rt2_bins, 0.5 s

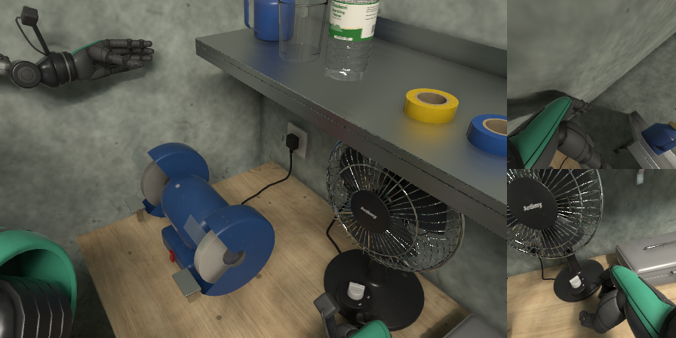R 286 -591 88, 70 31 -64, 41 -91 1, 27, tips 15 18 124, 15 76 125, 7 44 74, -10 40 66, -21 39 59. L 604 -123 427, 20 -98 -7, -98 -20 1, 96, tips 15 12 123, 21 -106 124, 4 -106 125, -13 -107 122, -28 -104 102. Camera -139 -508 697, 80 16 -58, 19 -98 0

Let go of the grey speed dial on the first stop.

0 109 145 143 128 128 128 184 128 128 128 128 128 128 128 128 128 128 128 128 128 128 128 128 128 128 128 128 128 0 128 128 128 128 128 128 128 128 128 128 128 128 128 128 128
